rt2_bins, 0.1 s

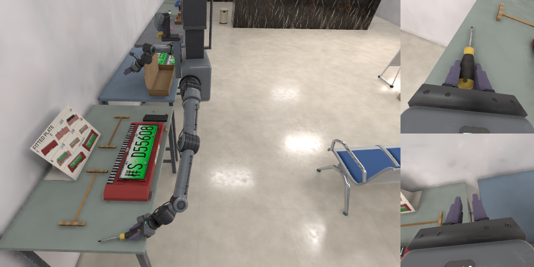R 515 -342 286, 84 -10 -53, -11 -99 0, 26. L 377 846 15, 81 7 -57, 9 -100 0, 33. Base. Camera 116 1385 1100, -9 -75 -66, -99 11 1

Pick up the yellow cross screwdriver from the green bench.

0 128 128 128 128 128 128 185 128 128 128 128 128 128 254 128 128 128
